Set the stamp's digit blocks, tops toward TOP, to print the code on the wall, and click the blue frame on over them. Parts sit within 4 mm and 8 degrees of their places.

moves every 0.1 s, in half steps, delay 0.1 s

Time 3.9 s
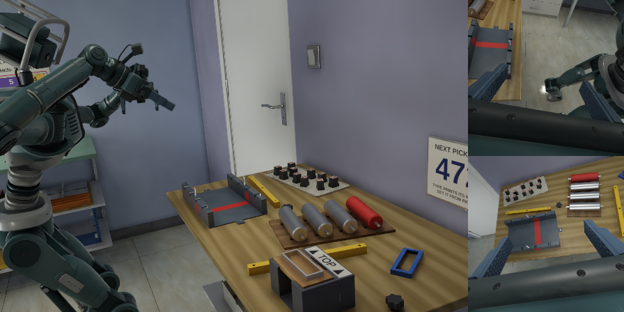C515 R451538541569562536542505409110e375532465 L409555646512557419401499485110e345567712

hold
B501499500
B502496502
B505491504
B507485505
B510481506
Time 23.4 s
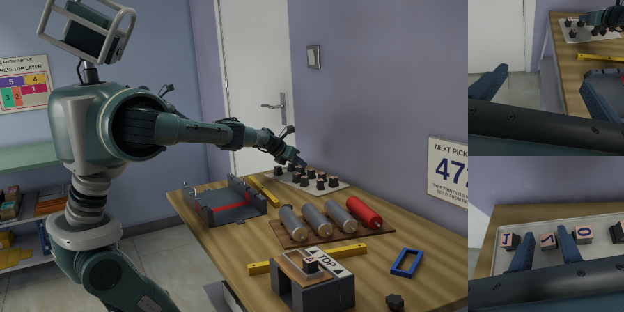C515 R555623652563564544557500418036e492567561 L448579680576564509511500401110e331547668

hold
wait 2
R500500500500500500464
hold
hold
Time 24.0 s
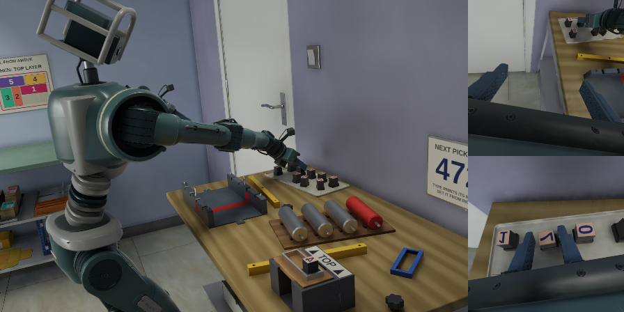C515 R555625652563564544557500418035e490568562 L448579680577564509511500401110e331547668

hold
hold
hold
R500488500
R500468500500498500500
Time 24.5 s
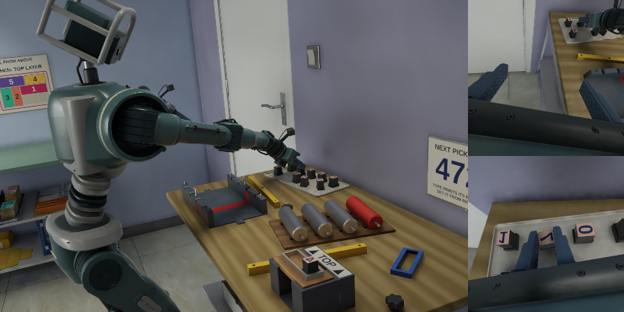C515 R555625652563564544557500418023e490568562 L448579680577564509511500401110e331547668

R500444492500494500500
R498428476500488500500
R495422458500486500500
R491432432502484502500
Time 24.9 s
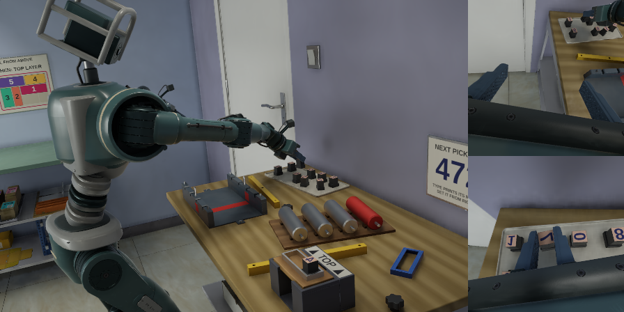C515 R555613648560564547562499421023e503561550 L448579680577564508511500401110e331547668

R488448410500482502500e566466373
R488460388500480500500e556466359
R484468376500478500500
R484478370500476502500
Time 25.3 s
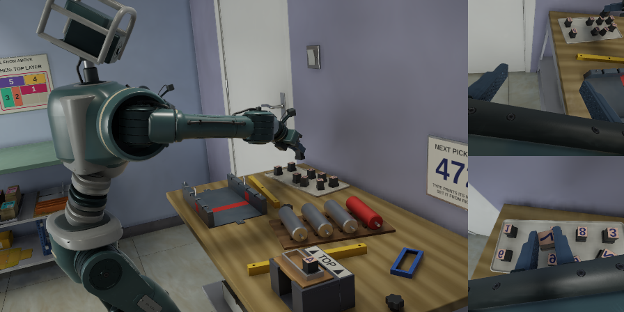C515 R552602628554564555572500430023e515555521 L448579680577564508511500401110e331547668

R482484368498474502500
R482490366498474500500
R482494366500476500500e476474354
R482496364500476500500
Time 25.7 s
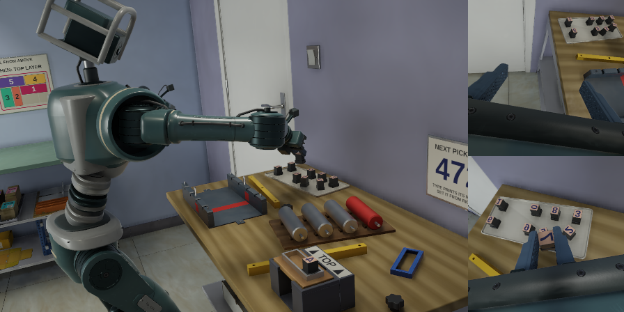C515 R548599601543564563583500444023e514550489 L448579680577564508511500401110e331547668

R480496364498476502500
R480500364498474502500
R482502364500474500500
R482502364500476500500
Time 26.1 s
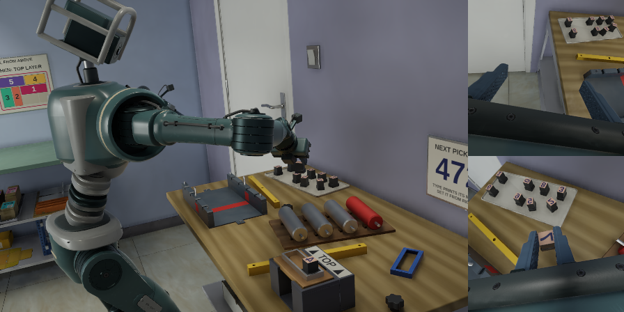C515 R543598573531565570591500459023e501546462 L448579680577564508511500401110e331547668

R482502366498478500500
R482500366498476502500
R482500364498476502500
R482500362500474500500
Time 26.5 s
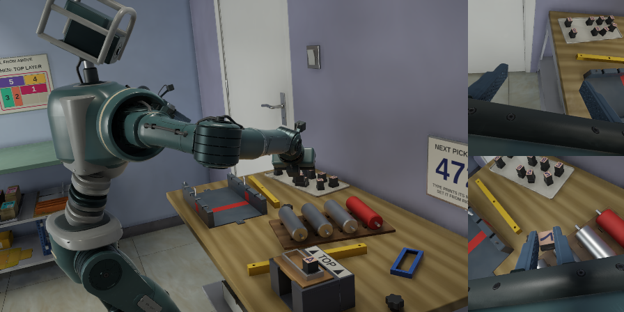C515 R539598545519565574597500475023e483545445 L448579680577564508511500401110e331547668

R482500362500474500500e421504455 Le500498500
R482500362500476502500e431510465
R480500362500476502500e438510473
R480500360500476502500e452508481
